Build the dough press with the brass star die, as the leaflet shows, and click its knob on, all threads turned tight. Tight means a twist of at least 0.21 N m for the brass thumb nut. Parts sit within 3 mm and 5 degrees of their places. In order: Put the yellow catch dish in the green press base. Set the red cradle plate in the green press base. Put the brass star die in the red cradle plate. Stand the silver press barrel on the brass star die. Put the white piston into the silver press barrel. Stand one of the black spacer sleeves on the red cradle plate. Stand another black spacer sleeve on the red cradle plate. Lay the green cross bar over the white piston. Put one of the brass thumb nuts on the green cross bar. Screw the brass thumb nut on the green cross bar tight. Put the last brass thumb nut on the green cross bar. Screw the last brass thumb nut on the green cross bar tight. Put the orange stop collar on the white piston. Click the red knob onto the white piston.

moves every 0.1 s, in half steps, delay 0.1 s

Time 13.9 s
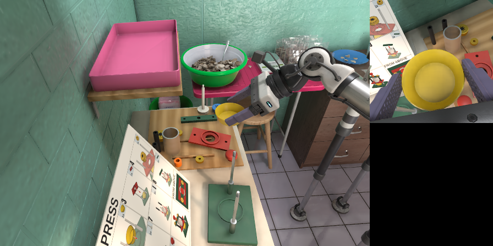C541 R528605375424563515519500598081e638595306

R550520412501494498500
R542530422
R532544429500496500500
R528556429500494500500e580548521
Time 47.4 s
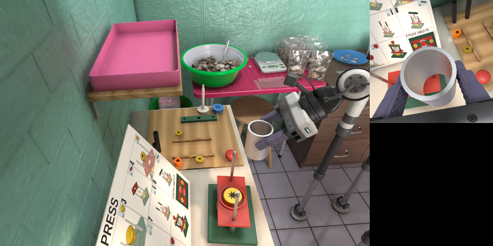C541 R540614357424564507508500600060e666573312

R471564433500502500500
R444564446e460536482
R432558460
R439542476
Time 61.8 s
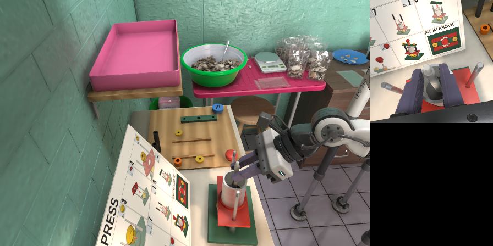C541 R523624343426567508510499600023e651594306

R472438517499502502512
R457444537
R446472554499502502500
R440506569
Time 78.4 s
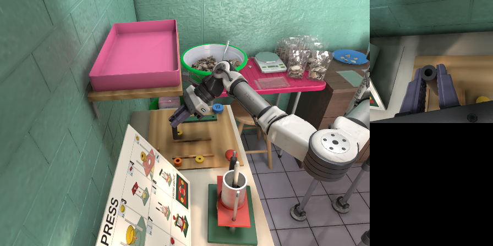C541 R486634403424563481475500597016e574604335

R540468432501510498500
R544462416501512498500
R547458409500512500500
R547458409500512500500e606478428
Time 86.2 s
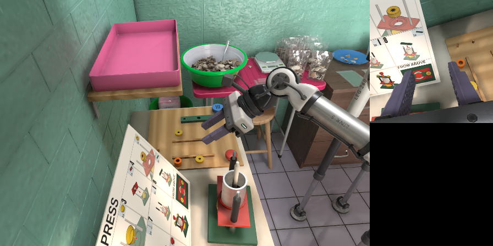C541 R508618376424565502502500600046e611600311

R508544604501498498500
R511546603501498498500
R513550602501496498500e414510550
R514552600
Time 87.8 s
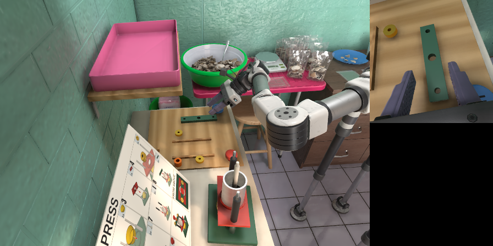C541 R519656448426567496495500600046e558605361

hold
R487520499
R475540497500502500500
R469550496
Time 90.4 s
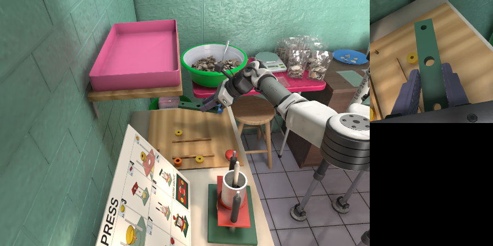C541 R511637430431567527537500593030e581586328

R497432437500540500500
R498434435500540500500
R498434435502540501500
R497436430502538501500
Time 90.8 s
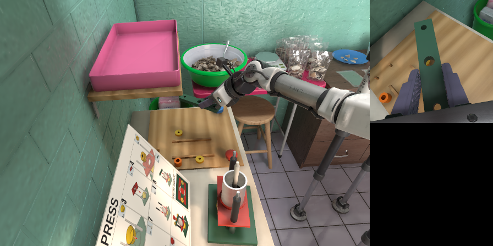C541 R511624416442567546562500578030e600571318

R500440429502538501500e557532464
R504448424502538501500
R509454418502540501500
R512460410502542501500
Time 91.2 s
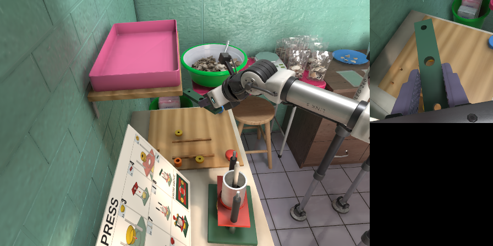C541 R511613400456567560581501559030e610581312

R516466405502542501500
R519476398500540500500
R522484390500540500500
R525492387500538500500
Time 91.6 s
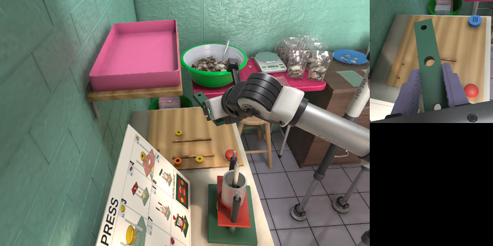C541 R515607379474567570594501533030e613592310

R527500388500536500500
R528506386500536500500
R528510386501536498500
R527510394501532498500
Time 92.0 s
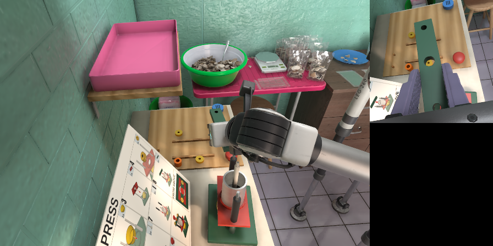C541 R521607355493566574600502508030e612595310

R523508408501528498500
R518506434499520497500
R511506457499514497500
R507504477
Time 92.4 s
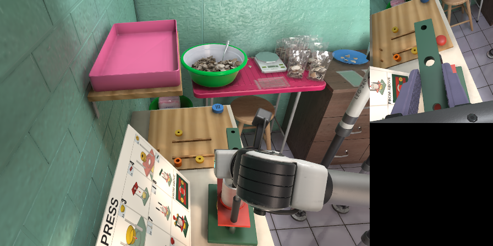C541 R524608340504567575600502493030e608594311

R503502486501504498500
R503500493
R501500498500502500500
hold
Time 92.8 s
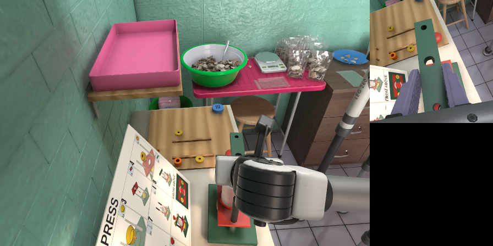C541 R525609338506567574600501491030e607594312

hold
R502510501
R504518501501498498500
R504522500e511496494
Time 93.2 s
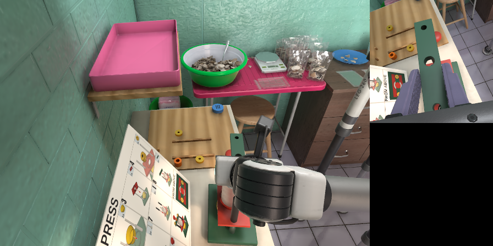C541 R525611339506567574600501491030e608595312

R503520499e510492495
R500518500
R500520500
R498520499
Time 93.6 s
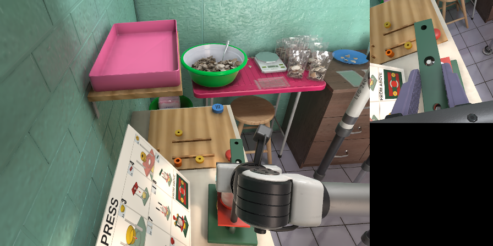C541 R525615339506567574600501492030e609595311

R499518497
R498514499
R500512500
R500512500
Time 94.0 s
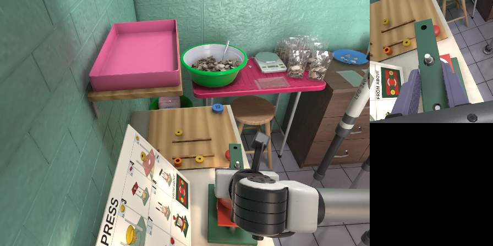C541 R525619338506567574600501492030e609597311

R501512498
R501514498
R500518500
R502514501
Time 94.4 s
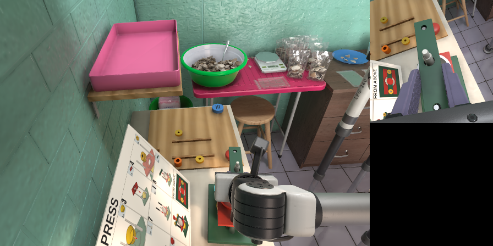C541 R525623338506567574600501492030e610599311

R503506499
R502502501
R499502502
hold
R498502499503500499500
R499502497
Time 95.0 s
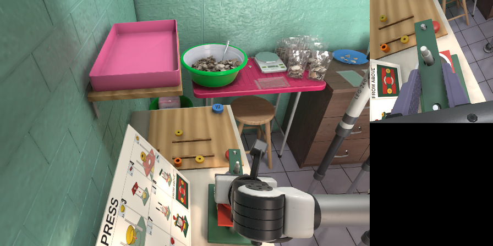C541 R525623338506567574600501492030e610599311

R501502496
R503498499
R504496500
R502498501
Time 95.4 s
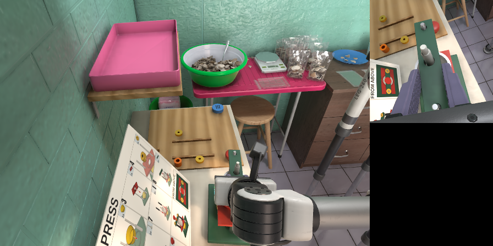C541 R525624338506567574600501491030e610600311

R500500500
hold
hold
hold
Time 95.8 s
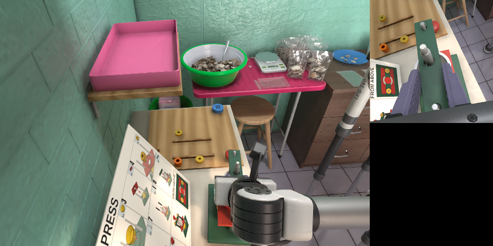C541 R525624338506567574600501491030e610600311

R500506500
R500514500
hold
hold
R502500501
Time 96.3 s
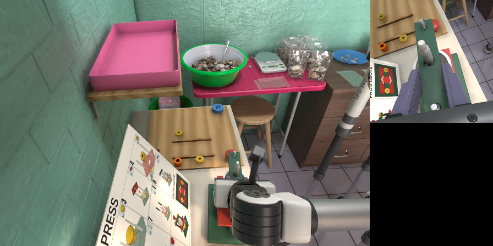C541 R525626338506566575600501492030e610601311

hold
hold
R500502500500500500511
hold
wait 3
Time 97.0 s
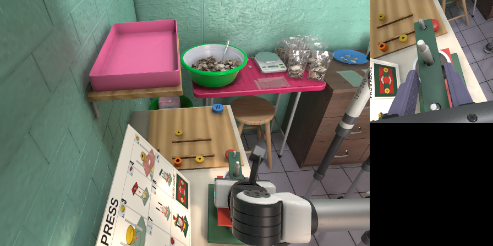C541 R525626338506566575600501491041e610601311

hold
R500496504500498500500
R502484527500492500500
R503470553500484500500
R500462571500480500500
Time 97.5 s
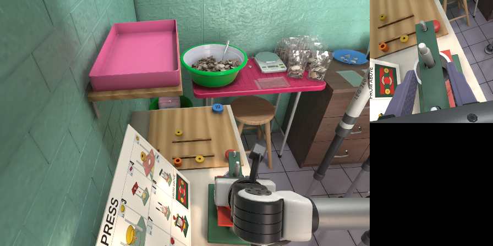C541 R525624342503566575600501495041e613601310

R497464578500476500500
R492472585502472501500e534490490
R490478591502468501500
R486486591502466501500
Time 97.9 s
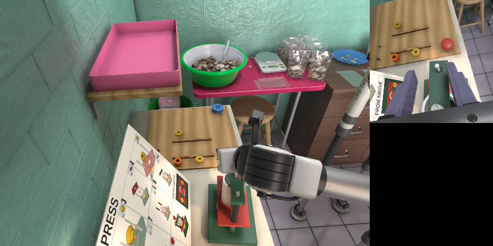C541 R524618359489566574599501514041e619599308

R483496588502466501500
R477508586502466501500
R472518581502466501500
R465530583502464501500
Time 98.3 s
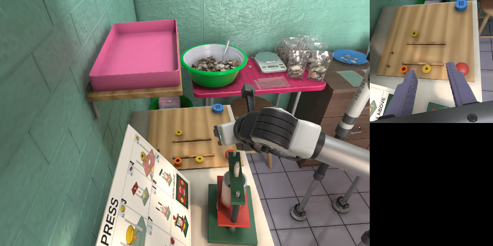C541 R520617377471566570593501537041e621597308

R461542583500462500500
R457552582500464500500
R454560579500466500500
R452564573502466501500
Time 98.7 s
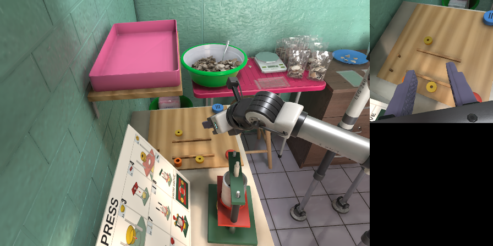C541 R512626394455565561581501559041e613589310

R453568570501466503500e423446536
R454568568499468502500e419482537
R452568567500470500500
R451572564502470501500
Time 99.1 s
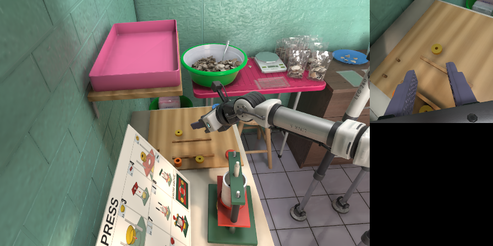C541 R503640409442565550565500576041e597586317

R450572562499470502500
R457564554499474502500
R465552544499478502500
R479532526499486502500
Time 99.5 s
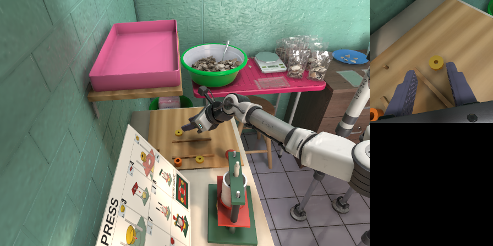C541 R494653422434564539550499586041e584605326

hold
hold
hold
R487520506
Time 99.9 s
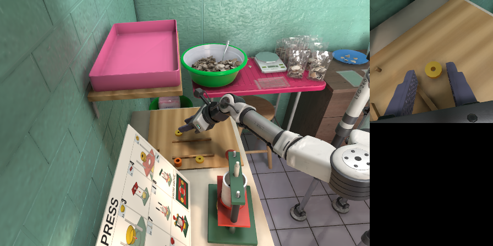C541 R492656424432564536546500589041e583608328

R473540513
R468548515
R473542513
R484528509
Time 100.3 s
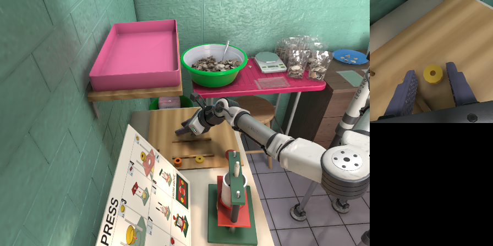C541 R487663426432564536547500588041e579613332

R491514505
hold
hold
R500500500500500500479
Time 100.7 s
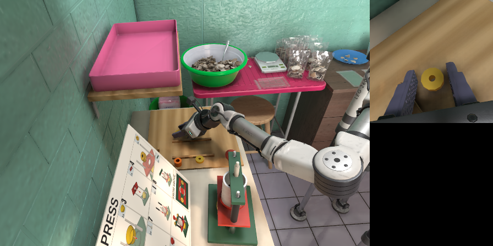C541 R485666427432564536547500588041e578615333

hold
hold
hold
hold
hold
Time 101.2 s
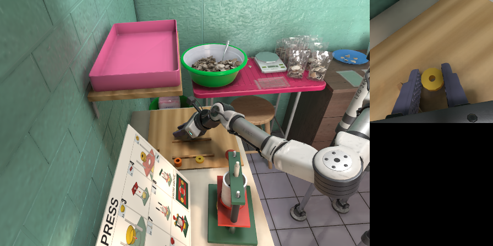C541 R485666427432564536547500588028e578615333

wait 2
R504468495500498500500e499470491
R510434485
R525422458500492500500
R540430432500488500500
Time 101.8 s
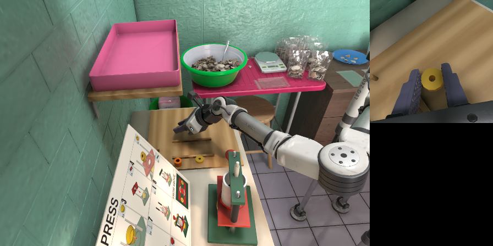C541 R488656423431564534544500590028e580607330

R548440416500486500500e567460440
R550442412500486500500
R552444411501484498500
R552444411501484498500
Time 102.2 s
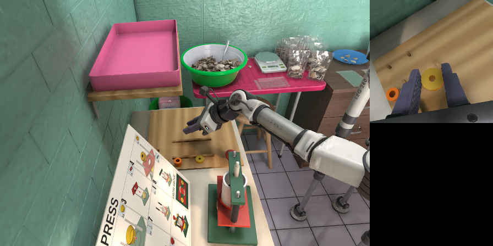C541 R498643406428564527534500594028e596600318

R552444411498484499500
R552442411498484499500
R552442411500484500500e595450467
R552444411500486500500e602448471
